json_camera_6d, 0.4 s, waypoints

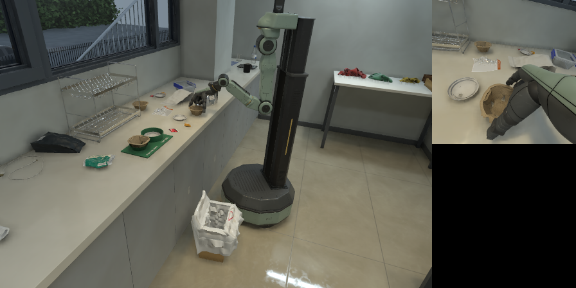R -131 -249 1910, -34 93 13, -73 -35 58, 82, tips 19 -13 148, 20 125 148, 8 52 89, -14 49 80. Base. Camera 1534, 4 -88 -47
{"arm": {"position": [-0.131, -0.249, 1.910], "rotation": [-0.590, -0.101, -0.801, -0.733, -0.347, 0.585], "gripper": 0.082, "thumb": [0.019, -0.013, 0.148], "index": [0.020, 0.125, 0.148], "middle": [0.008, 0.052, 0.089], "ring": [-0.014, 0.049, 0.080]}, "base": [0.000, 0.000, 0.000]}

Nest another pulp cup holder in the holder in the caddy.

{"arm": {"position": [-0.131, -0.249, 1.910], "rotation": [-0.592, -0.100, -0.800, -0.733, -0.348, 0.585], "gripper": 0.057, "thumb": [0.020, -0.006, 0.148], "index": [0.020, 0.118, 0.150], "middle": [0.008, 0.052, 0.089], "ring": [-0.014, 0.049, 0.080]}, "base": [0.000, 0.000, 0.000]}
